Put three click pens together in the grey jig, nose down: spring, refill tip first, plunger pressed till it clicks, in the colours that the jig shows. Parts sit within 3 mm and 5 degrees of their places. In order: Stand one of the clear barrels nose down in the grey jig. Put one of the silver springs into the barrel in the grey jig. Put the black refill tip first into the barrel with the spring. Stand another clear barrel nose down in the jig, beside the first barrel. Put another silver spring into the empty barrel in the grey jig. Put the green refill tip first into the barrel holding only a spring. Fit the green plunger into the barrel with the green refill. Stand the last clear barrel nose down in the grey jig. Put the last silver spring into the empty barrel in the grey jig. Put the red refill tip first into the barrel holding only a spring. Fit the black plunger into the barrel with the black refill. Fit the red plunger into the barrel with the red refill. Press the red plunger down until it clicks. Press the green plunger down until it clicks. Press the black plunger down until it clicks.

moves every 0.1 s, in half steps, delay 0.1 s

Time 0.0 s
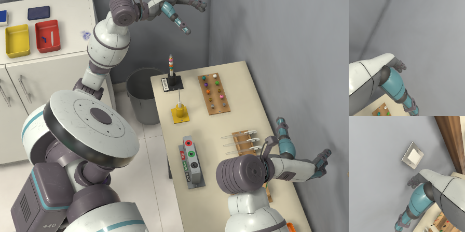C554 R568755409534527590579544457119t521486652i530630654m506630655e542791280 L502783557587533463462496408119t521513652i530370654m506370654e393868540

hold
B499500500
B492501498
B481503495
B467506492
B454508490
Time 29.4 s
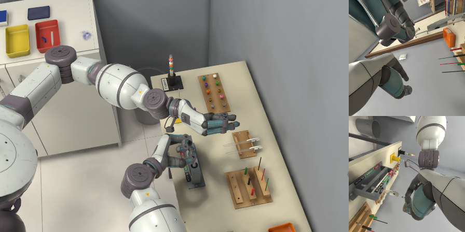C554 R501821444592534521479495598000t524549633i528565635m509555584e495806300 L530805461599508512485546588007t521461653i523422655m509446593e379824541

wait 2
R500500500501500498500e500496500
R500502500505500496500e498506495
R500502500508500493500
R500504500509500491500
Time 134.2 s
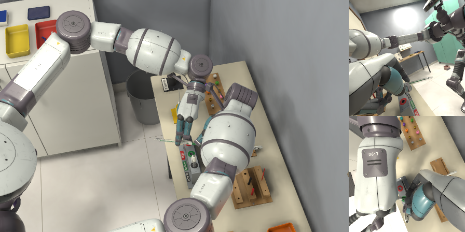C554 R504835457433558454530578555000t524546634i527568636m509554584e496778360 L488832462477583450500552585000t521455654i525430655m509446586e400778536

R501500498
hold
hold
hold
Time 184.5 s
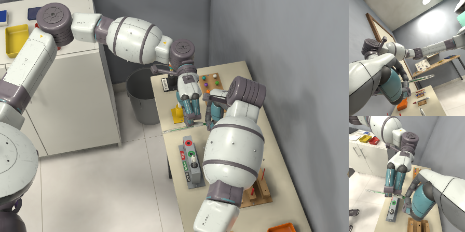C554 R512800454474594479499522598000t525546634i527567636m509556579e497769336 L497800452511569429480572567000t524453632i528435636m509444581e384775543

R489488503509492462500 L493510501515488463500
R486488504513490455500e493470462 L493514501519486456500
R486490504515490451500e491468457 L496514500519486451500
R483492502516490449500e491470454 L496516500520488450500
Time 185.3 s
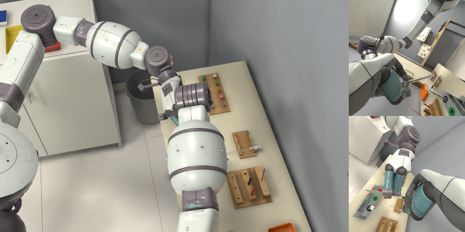C554 R509796456538592496496506600000t525547633i527567636m509556579e494758320 L498806454564560452508556582000t524453632i528435636m509444581e366784549

R477504497516492449500 L497520501520486450500
R477506497517492452500 L497520501519486451500
R477510497516492454500e500510475 L497522501517486455500
R478512495516494454500e503518481 L499522502518488458500
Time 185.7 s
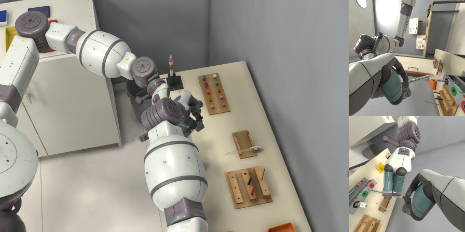C554 R506796456568573508491497600000t525547634i527567636m509556579e494759314 L498809454586540467516540590000t524453632i528435636m509444581e359794550

R478514495516494457500e507530483 L500522500518488458500
R479524493514496462500 L498528499515490460500
R480532494513498468500 L496536500511492467500e482570495
R488532498508500481500 L495534502508496481500e487548495
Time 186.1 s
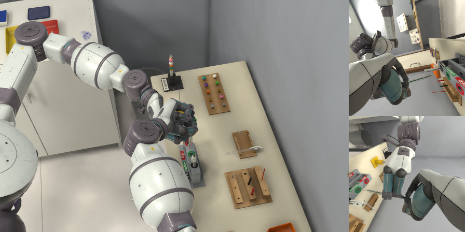C554 R502799455585550517486490598000t525547634i527567636m509556579e495766312 L498813454596517477518524595000t524453632i528435636m509444581e355808550

R494528499502500492500 L496528500504498493500e493528496
R498516499 L496518498e496516498
Le501504498
hold
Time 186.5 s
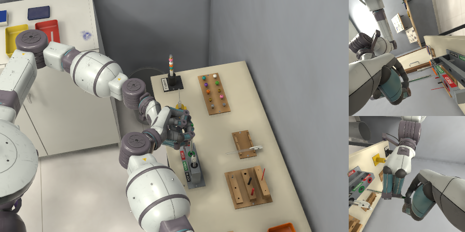C554 R500803455588544518485489598000t525546634i527567636m509556579e496770312 L498818455597512479518521596000t524453632i528435636m509444581e354812549

hold
L500500500
hold
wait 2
R500504500499500497500 L500504500497500496500
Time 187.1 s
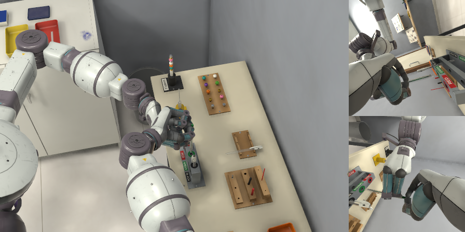C554 R500803455588544518485489598000t525546634i527567636m509556579e496770312 L498818455597512479518521596000t524453632i528435636m509444581e354811549

R499508502497500496500 L500508500497500494500
R499516502 L500516500
R501518503 L500518500
R500524500501500498500 L500522500
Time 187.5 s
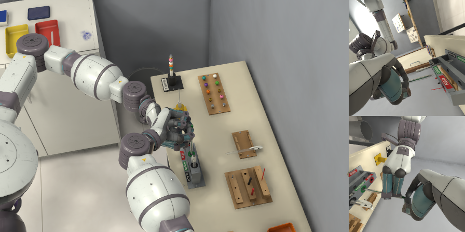C554 R500806455588543518485490598000t525546634i527567636m509556579e496771313 L498820455597510479519522596000t524453632i528435636m509444581e353816549

R500528500t499505498 L500526500
R500530500 L500530500504500500500
R500532500e503516504 L500532500507500499500
R500532500e503516504 L500530500510500498500
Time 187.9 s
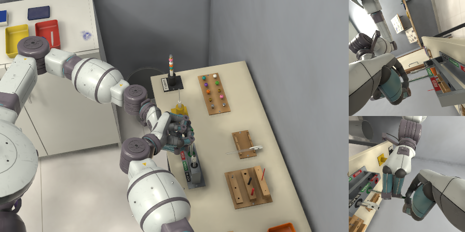C554 R500812455589542518485490598000t524547634i527567636m509556579e497775314 L498826455597510479519519596000t524453632i528435636m509444581e353818548

R500532500e503516504 L498532499513500498500
R500532500 L500532500514500499500
R500530500 L501532498514500499500
R500528500 L501528498513500500500
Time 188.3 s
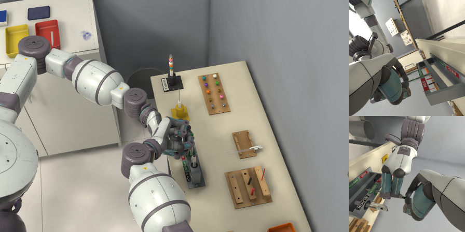C554 R500818455589542518485490598000t523547634i527567636m509556579e498779314 L498833455597510480519510598000t524453632i528435636m509444581e354817548

R500526500 L500526500511500501500
R500520500 L500520500
R500514500 L500516500503500499500
R499510502
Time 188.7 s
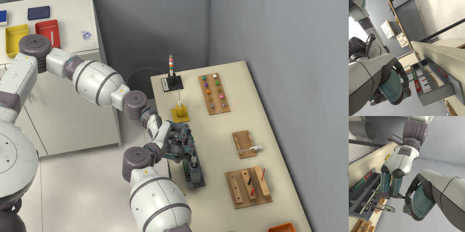C554 R500822455589542518485490598000t523547634i527567636m509556579e498782315 L498837455597512481519506598000t524453632i528435636m509444581e354816549

Rt501506497
hold
hold
Rt501503499i501497498 Lt500499499i500502498m500500501
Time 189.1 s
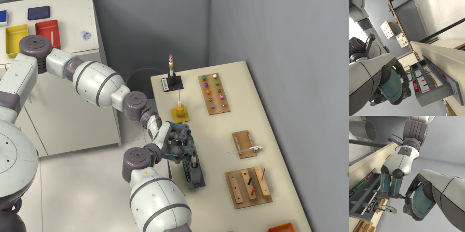C554 R500823455589542518485490598000t523547633i527567636m509556579e498783315 L498837455597511481519505598000t524453632i528435636m509444581e354817548

Rt500500501i500499500 Lt500503500i499495499m500501505
Rt500499500i500501500 Lt500509502i498488500m500502509
Lt500510502i498486500m500502506
Rt500498499i500502499 Lt500507500m500501505
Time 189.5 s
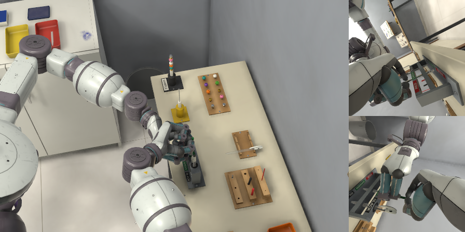C554 R500823455589542518485490598000t523546634i527568636m509556579e499783315 L498837455597511481519505598004t524460634i526424635m509447589e354817548

Ri500502500 Lm500500503
Rt500495500i499506500m500499504 Lm500499504
Rt501495500i499507500m500498508 Lt500501500m500499502
Rt501497500m500498509
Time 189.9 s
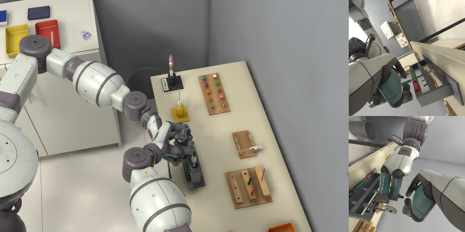C554 R500823455589542518485490598002t523541633i527573636m509555583e499783315 L498837455597511481519505598010t524463633i526420635m509446593e354817548

Rm500500509
hold
Rm500501504
hold
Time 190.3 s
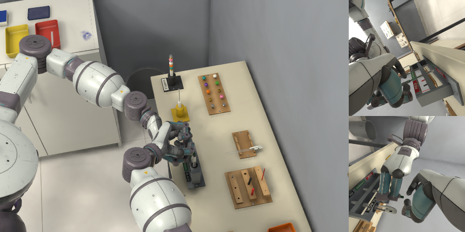C554 R500823455589542518485490598004t524540633i526576636m509554591e499783315 L498837455597511481519505598010t524464633i526420635m509446593e354817548

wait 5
R503492499 L495500502
R503484499 L487498502
R505472498499498502500e495472493 L475494505
R509468496 L468490505
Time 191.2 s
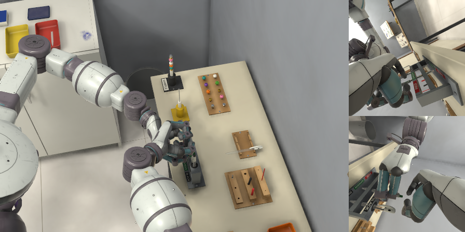C554 R501821455589542518485490598005t524540633i526576636m509555592e498781314 L496837455597511481519505598010t524464633i526420635m509446593e352816549

R524472490499496502500 L471484507499500502500
R536486483498492504500 L480478507499498506500
R554496475498490504500 L488466510500498509500
R563502470498490504500 L494456508501498512500
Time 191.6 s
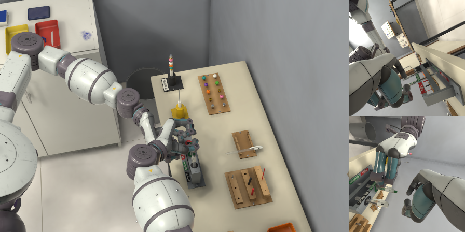C554 R506816453587544521481491598005t524540633i526576636m509555592e496778306 L491834457597514482518506598010t524464633i526420635m509446593e347810550

R567506468496488503500e482492436 L498448512500496513500e498460504
R569506469495488504500e480484439 L500442516499496518500e496430507
R570506467497488505500e479484446 L502442522499496520500e500422504
R569504469497488505500 L508434527498496524500e506416501
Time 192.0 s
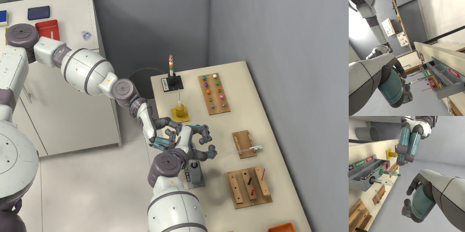C554 R518818447585546526474493596005t524540633i526576636m509555592e494777296 L490826459596521483515507599010t524464633i526420635m509446593e346803551

R563508470497488505500 L512438529499494527500e510428498
R554504475498490504500 L514446528499494522500e510440498
R542506482496492503500 L513466523499496518500
R526504489 L509476516500498513500
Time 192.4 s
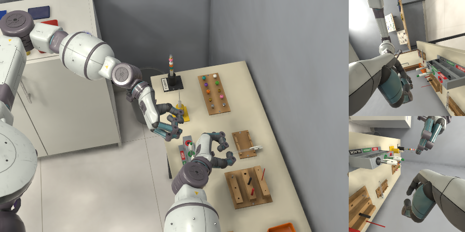C554 R532819441581550532466494594005t524540633i526576636m509555592e490772288 L492813465592537487510510599010t524464633i526420635m509446593e348787551

R514498494499498502500 L505486507
L501494503
hold
hold
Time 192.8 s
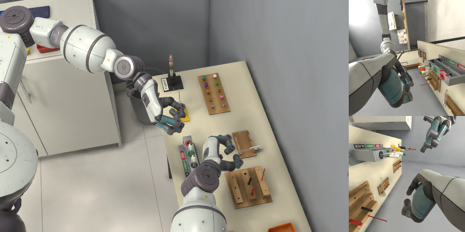C554 R534819440580550533465494593005t524540633i526576636m509555592e489770287 L493811466590541487509511599010t524464633i526420635m509446593e349785551

hold
Lt500501502i499499503
Lt500507509i497489512
Lt501523519i496470519
Lt502539518i497459514
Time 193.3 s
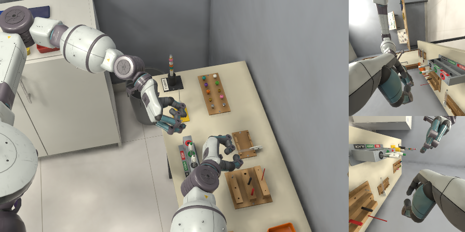C554 R534819440580551533465494593005t524540633i526576636m509555592e489770287 L493811466590541487509511599019t524468639i524412644m509446593e348785551

Lt499537509i499466504
Lt497526500i500485499
Li500494498
Lt498506498
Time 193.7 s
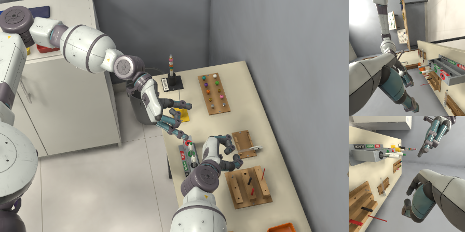C554 R534819440580551533465494593005t524540633i526576636m509555592e489770287 L493811466590541487509511599080t523510653i521373654m509446593e348785551

Lt499503499
Lt499499500i500501500
R500504500 L502500501499500502500t500491501i500503500
R500508500 L506500501498500504500t500487502i500506500
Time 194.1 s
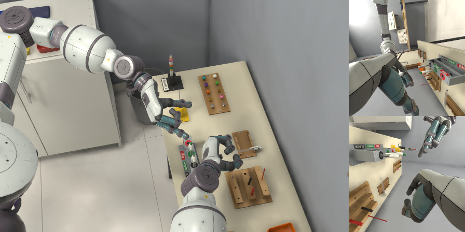C554 R534819440580551533465494593005t524540633i526576636m509555592e489770287 L493811466590541487509511599077t522510652i522381656m509446593e349785551

R500514500 L513498505494500508500t500487501i500506499
R500520500 L519496508491502513500t500488500i500504498
R502530501 L527496512488502518500t500489500
R502536501500498500500 L535496514485502524500t500489500i500503499
